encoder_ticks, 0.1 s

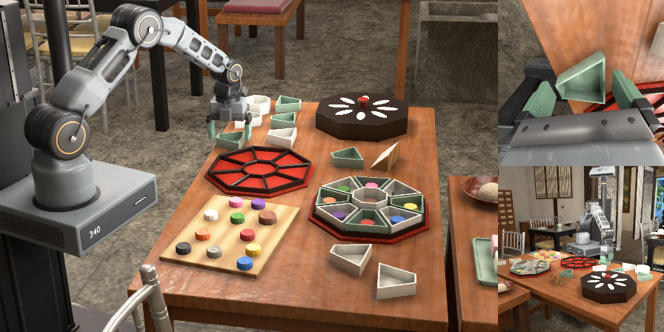R joints -75 45 83 -1 52 147, 204 517 34, 1 0 -100, 95 30 1, 94. Torso joints 382. Base. Camera 1210 -1134 834, -45 79 -42, 87 49 -2
1200,2563,2989,2042,2636,3724,94,382,0,0,2048

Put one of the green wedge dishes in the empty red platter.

1199,2568,2989,2042,2631,3725,68,382,0,0,2048
